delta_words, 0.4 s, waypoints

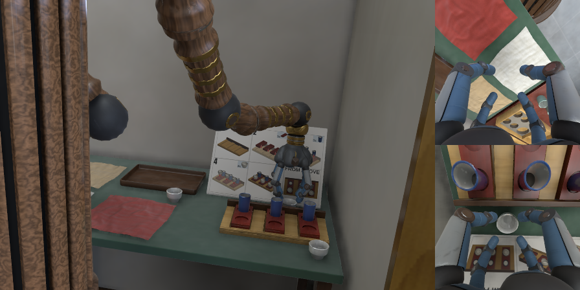R 287 552 1321, -1 100 -8, -59 6 81, 68, tips 0 -44 179, 43 0 179, 0 44 179, -44 0 179. L -470 418 1273, 1 100 0, -16 0 -99, 79, tips 0 50 179, 49 0 179, 0 -49 179, -49 0 179. Base. Camera 617, 2 28 96, 100 -6 0

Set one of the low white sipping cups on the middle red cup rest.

R down 29 away 1 tipnear 1 open 1t500500500i501500500m500500500r499500500 L right 0 open 1t500500500i500500500m500500500r500500500
